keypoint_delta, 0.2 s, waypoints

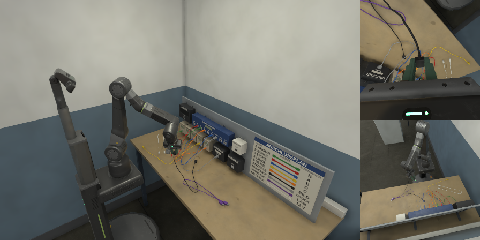R -57 813 1140, 6 92 39, -98 -1 18, 19. Base. Camera 1053, -1 45 89, 100 3 0

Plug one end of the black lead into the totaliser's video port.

R505454474493499500530499498 B500500500
